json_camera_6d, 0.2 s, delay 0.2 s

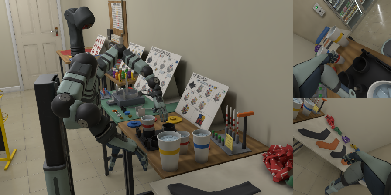R -57 204 966, 5 95 31, 99 -8 11, 81, tips 13 -10 103, 18 89 104, 3 90 105, -11 90 102. L 67 113 1805, 3 95 32, -33 -29 90, 81, tips 13 31 90, 18 -106 93, 3 -106 95, -11 -105 93. Base. Camera 813, -5 -95 -31
{"right": {"position": [-0.057, 0.204, 0.966], "rotation": [-0.128, -0.302, 0.944, 0.991, -0.083, 0.108], "gripper": 0.081, "thumb": [0.013, -0.010, 0.103], "index": [0.018, 0.089, 0.104], "middle": [0.003, 0.090, 0.105], "ring": [-0.011, 0.090, 0.102]}, "left": {"position": [0.067, 0.113, 1.805], "rotation": [-0.942, 0.135, -0.308, -0.335, -0.294, 0.895], "gripper": 0.081, "thumb": [0.013, 0.031, 0.090], "index": [0.018, -0.106, 0.093], "middle": [0.003, -0.106, 0.095], "ring": [-0.011, -0.105, 0.093]}, "base": [0.000, 0.000, 0.000]}

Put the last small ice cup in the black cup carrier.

{"right": {"position": [-0.058, 0.204, 0.966], "rotation": [-0.128, -0.303, 0.944, 0.991, -0.084, 0.108], "gripper": 0.081, "thumb": [0.013, -0.010, 0.103], "index": [0.018, 0.089, 0.104], "middle": [0.003, 0.090, 0.105], "ring": [-0.011, 0.090, 0.102]}, "left": {"position": [0.127, 0.139, 1.727], "rotation": [-0.975, 0.105, -0.194, -0.216, -0.298, 0.930], "gripper": 0.081, "thumb": [0.013, 0.029, 0.092], "index": [0.017, -0.107, 0.093], "middle": [0.003, -0.107, 0.094], "ring": [-0.010, -0.107, 0.091]}, "base": [0.000, 0.000, 0.000]}
